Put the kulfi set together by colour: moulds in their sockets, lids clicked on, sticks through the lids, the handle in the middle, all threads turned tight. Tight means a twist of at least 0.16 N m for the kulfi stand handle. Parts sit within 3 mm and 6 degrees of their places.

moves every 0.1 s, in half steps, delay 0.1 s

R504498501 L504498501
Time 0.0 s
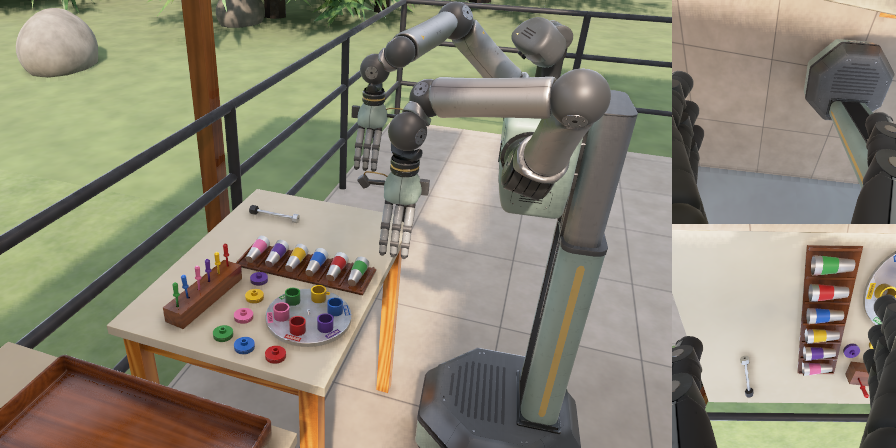C530 R527656619500600500475500403126t500425645i523574647m500574647r477574647e585577670 L537662523501600500526500597126t500576645i523426647m500426647r477426647e608576497

Ri500503499r500503499
Ri500511495r500511495
Ri500517491r500517491
Ri500519489r500519489
Ri500516489r500516489
Ri500512491r500512491
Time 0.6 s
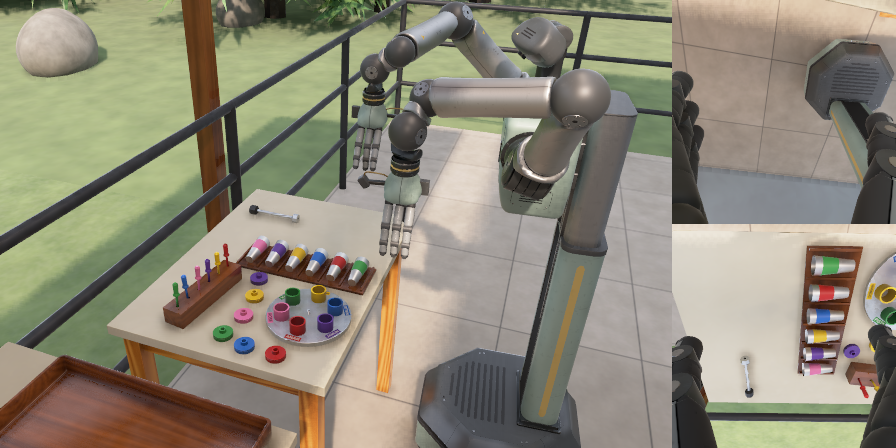C530 R527656619500600500475500403126t500424645i523594636m500574647r477594636e585577670 L537662523501600500526500597126t500576645i523426647m500426647r477426647e608576497

Ri500508493r500508493
Ri500505496r500505496
hold
R503494503 L502494501
R503484503e499486497 L502482501e496484500
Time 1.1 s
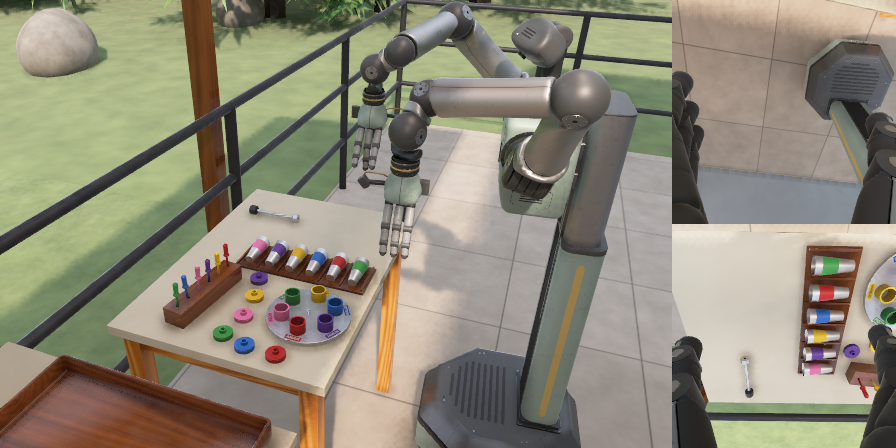C530 R527656619501600500475500403126t500424645i523603629m500574647r477603629e585577670 L537661523501600500526500597126t500576645i523426647m500426647r477426647e608576498

R504468501e497470497 L503468503e496468500
R504456501e498460495 L503454503e497458501
R504448501e501458492 L504446501e499454504
R502448501e501458492 L504448501e499454504
R502456501e500460496 L504456501e497458501
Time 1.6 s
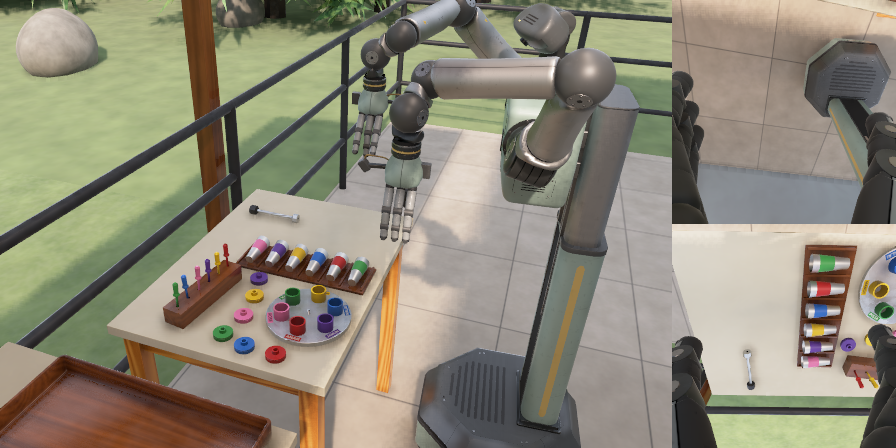C530 R527644619501600500475500403126t500424645i523603629m500574647r477603629e585566670 L537650523501600500526500597126t500576645i523426647m500426647r477426647e609565498

R501460503e499462497 L502460501e496460500
R503458503e499462497 L502458501e496460500
R504458501e499462497 L504458501e496460500
R504460501e497462497 L504460501e496462499
R504460501e497462497 L504460501e496460500
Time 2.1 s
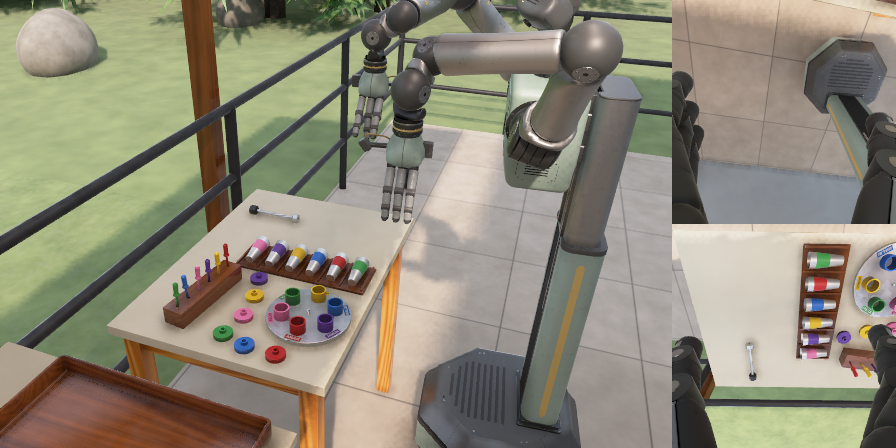C530 R527632619500600500475500403126t500424645i523603629m500574647r477603629e585555670 L537638523501600500526500597126t500576645i523426647m500426647r477426647e609554498

R504466501e496464499 L503464503e494462498
R504476501e493470502 L503474503e491470494
hold
L502498501
hold
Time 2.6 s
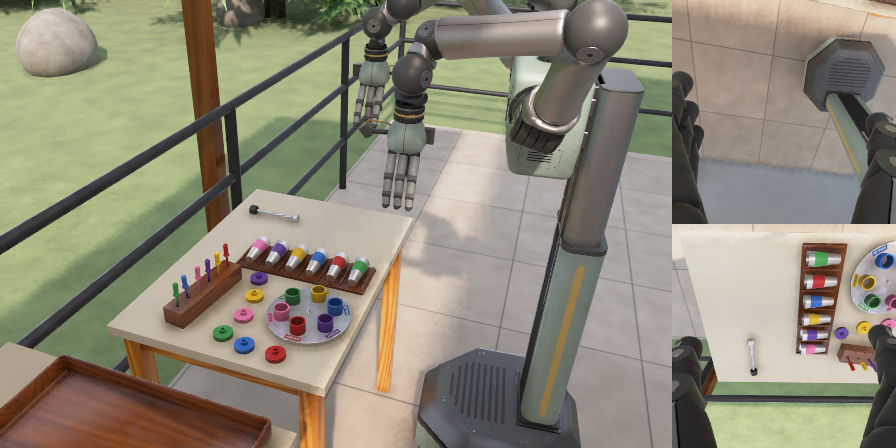C530 R527629619501600500475500403126t500424645i523603629m500574647r477603629e584549671 L537634523501600500526500597126t500576645i523426647m500426647r477426647e608548497

hold
hold
B500501502
B501507510
B502518523
B503529537
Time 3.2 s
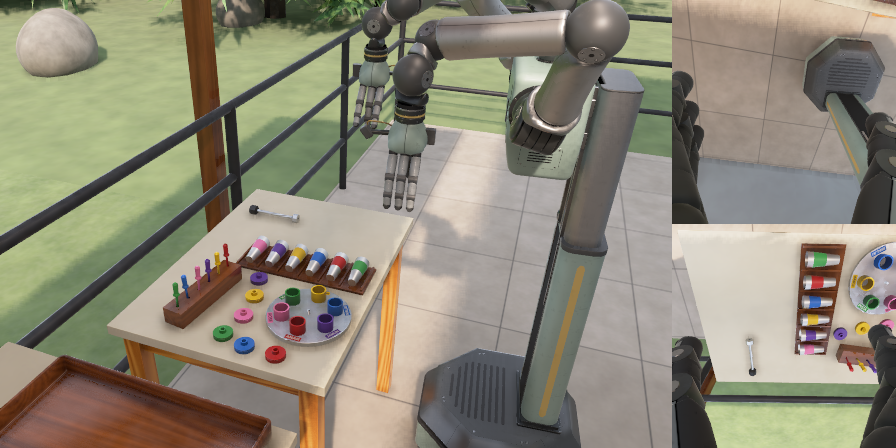C530 R526628613500600499478499403126t500424645i523603629m500574647r477603629e581549665 L539633518501600499523501597126t500576645i523426647m500426647r477426647e610548493

B504539550
B505547559
B505553566
B504555570
R506496502 B504554570
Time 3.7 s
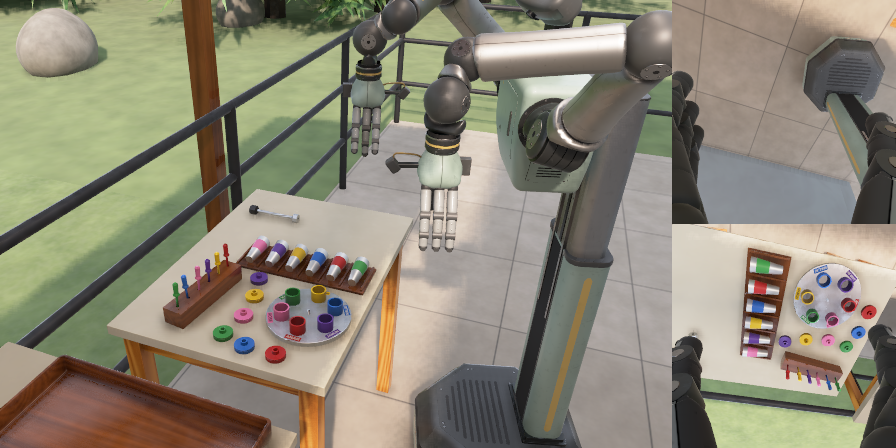C530 R520629558501600500501500400126t500424645i523603629m500574647r477603629e563549624 L555634468501600500500500600126t500576645i523426647m500426647r477426647e631548463

B504552568
B504548562
B503540553
B503532542
B503523530
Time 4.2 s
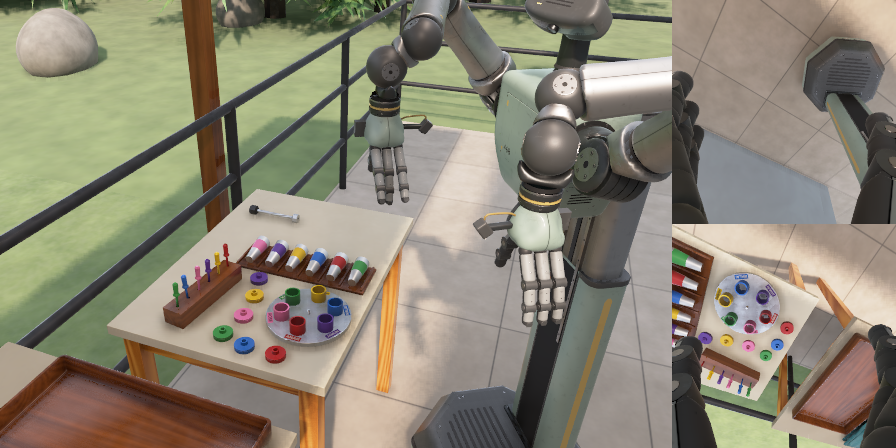C530 R527628511501600500521500402126t500424645i523603629m500574647r477603629e555549582 L580634430501600501479499598126t500576645i523426647m500426647r477426647e656548439

B502511515
hold
hold
hold
hold
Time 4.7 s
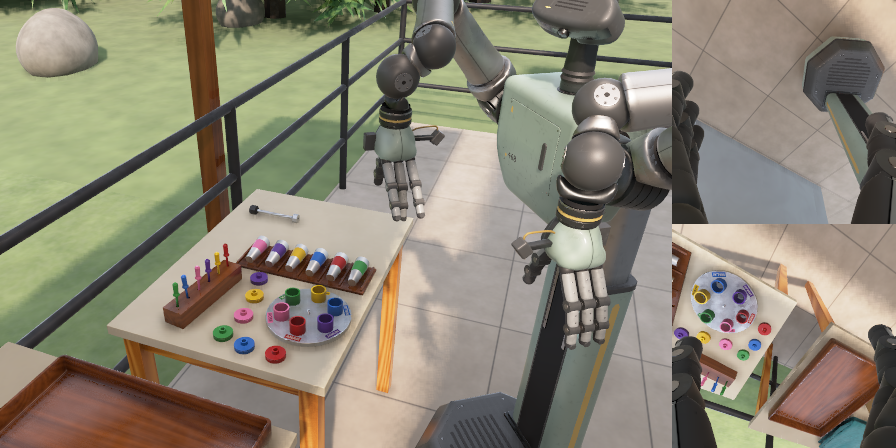C530 R529628504501600500525499403126t500424645i523603629m500574647r477603629e554549577 L584633426501600500476500597126t500576645i523426647m500426647r477426647e659548437

hold
hold
hold
hold
hold
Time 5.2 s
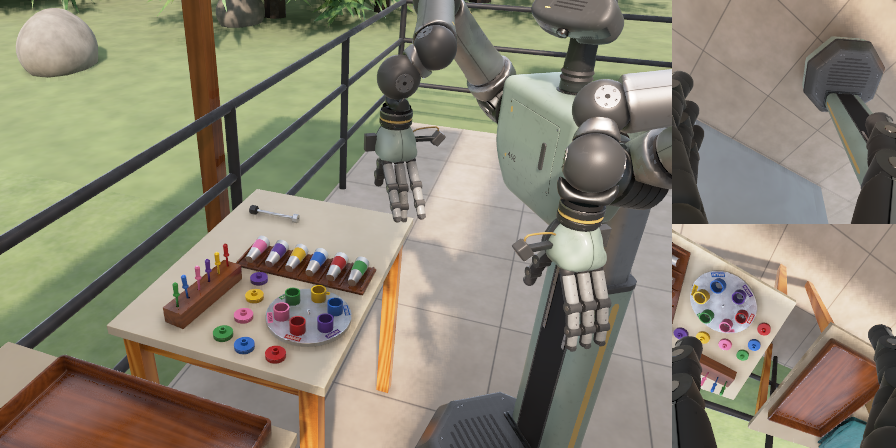C530 R529628502501600500525500403126t500424645i523603629m500574647r477603629e554549577 L585634424501600501476500597126t500576645i523426647m500426647r477426647e659548437

R501502509
R501516520500496500500t500504500m500496500
R500530539500492500500t500507500m500493500
R497542557500488500500t500510500m500491500
R497552568500484500500t500510500m500490500
